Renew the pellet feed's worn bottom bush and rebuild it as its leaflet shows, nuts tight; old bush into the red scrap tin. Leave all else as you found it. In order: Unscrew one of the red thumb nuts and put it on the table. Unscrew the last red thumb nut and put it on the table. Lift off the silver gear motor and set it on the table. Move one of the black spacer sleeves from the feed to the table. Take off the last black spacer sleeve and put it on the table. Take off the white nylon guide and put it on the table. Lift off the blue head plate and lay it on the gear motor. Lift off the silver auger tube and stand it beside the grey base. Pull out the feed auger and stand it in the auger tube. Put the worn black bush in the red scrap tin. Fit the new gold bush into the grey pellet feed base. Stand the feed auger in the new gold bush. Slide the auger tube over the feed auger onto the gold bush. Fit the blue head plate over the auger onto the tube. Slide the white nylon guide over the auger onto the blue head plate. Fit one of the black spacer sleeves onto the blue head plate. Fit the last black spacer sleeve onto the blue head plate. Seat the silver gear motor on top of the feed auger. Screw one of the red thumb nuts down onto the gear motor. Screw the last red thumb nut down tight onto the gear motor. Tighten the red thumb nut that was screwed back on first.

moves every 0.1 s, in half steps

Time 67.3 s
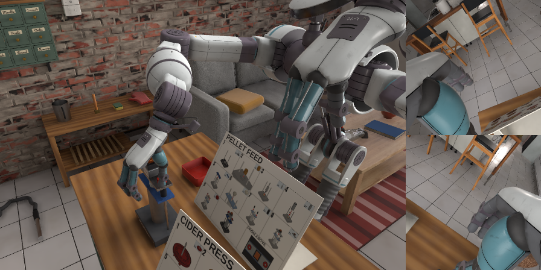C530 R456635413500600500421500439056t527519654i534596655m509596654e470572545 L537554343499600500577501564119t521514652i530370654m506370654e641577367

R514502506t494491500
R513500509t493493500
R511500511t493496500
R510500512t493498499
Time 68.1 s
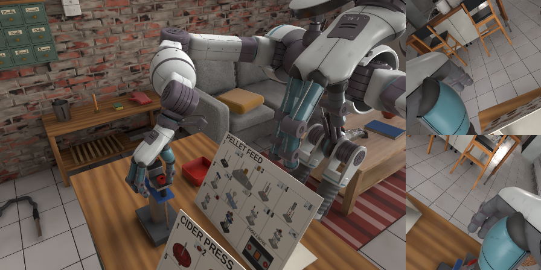C530 R460636417500600500420500440060t522515653i534596655m509596654e469571548 L537554343499600500577501564119t521514652i530370654m506370654e641577367

R499498517t494504500
R496498516t494505500
R494500514t495506500
R490500515t496507499
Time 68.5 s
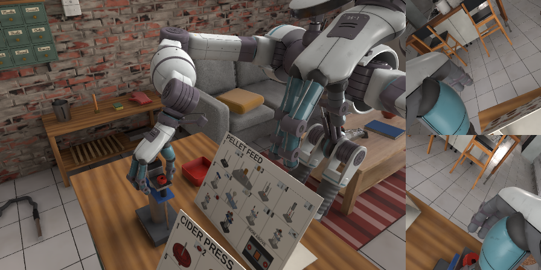C530 R460635420500600500420500439059t520516653i534596655m509596654e469571551 L537553343499600500577501564119t521514652i530370654m506370654e641577367

R487500514t496507499
R487500512t497508499
R486500508
R485500506t500509499
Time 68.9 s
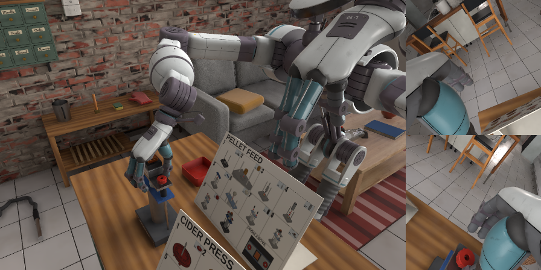C530 R458635422500600500421500439058t517517653i534596655m509596654e468571553 L537553344499600500577501564119t521514652i530370654m506370654e640577367

R485500504
R484500502t502509500
R484498500t503508500
R484498496t504508500
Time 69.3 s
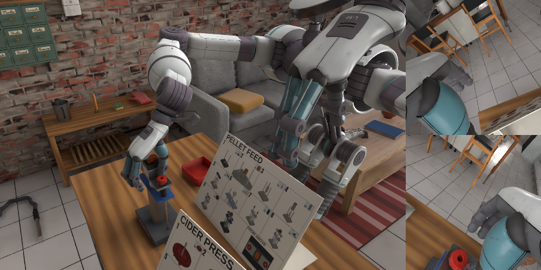C530 R455635423500600500421500439054t517521653i534596655m509596654e468571554 L537553344499600500577501564119t521514652i530370654m506370654e640577367

R486500494t505506500
R488500493
R489500491t506505500
R490500488t506504500
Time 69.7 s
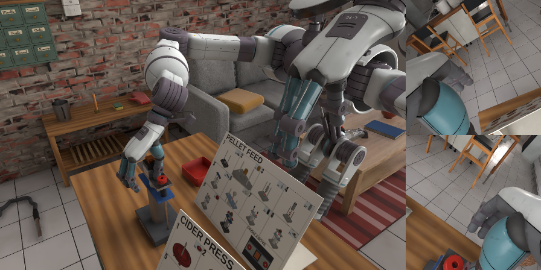C530 R453635422500600500421500439052t519524653i534596655m509596654e468572554 L536553344499600500577501564119t521514652i530370654m506370654e640577367

R492500488t506502500
R494500487t506501500
R498500484t506500500
R500500484t505499500
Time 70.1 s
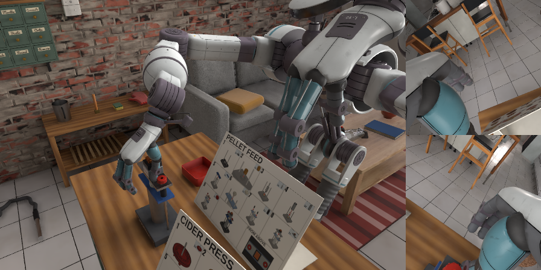C530 R451635419500600500421500439050t521525653i534596655m509596654e468572552 L536553344499600500577501564119t521514652i530370654m506370654e640577367

R503500482t505498500
R506500484t505496501
R508502485t505495501
R508502485t505493501
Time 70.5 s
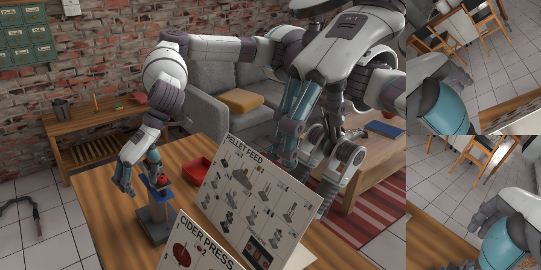C530 R451635417500600500421500439050t522526653i534596655m509596654e469572549 L536554343499600500577501564119t521514652i530370654m506370654e640577367

R513502486t504493501
R515502487t503492501
R516502489t503491501
R517502493t502489500
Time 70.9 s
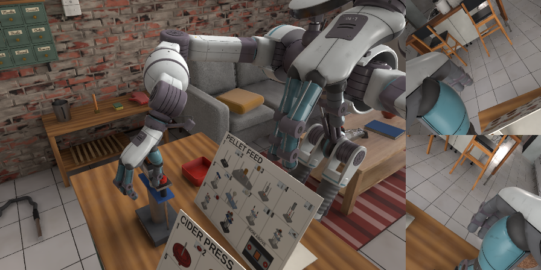C530 R453635414500600500421500439051t524525653i534596655m509596654e470572546 L536554343499600500577501564119t521514652i530370654m506370654e641577367

R518502497t501489500
R516502500t500488500
R517502501t498488500
R516502504t496489500
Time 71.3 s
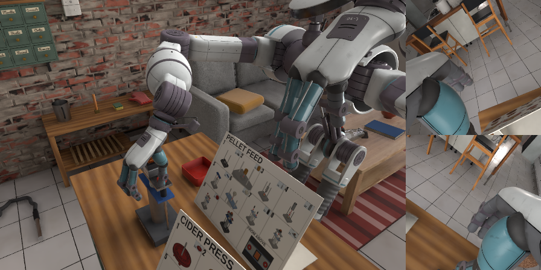C530 R456635413500600500421500439055t527520653i534596655m509596654e470572545 L537554343499600500577501564119t521514652i530370654m506370654e641577367

R514502506t494490500
R513500509t493492501
R511500511t493495500
R510500512t493497500
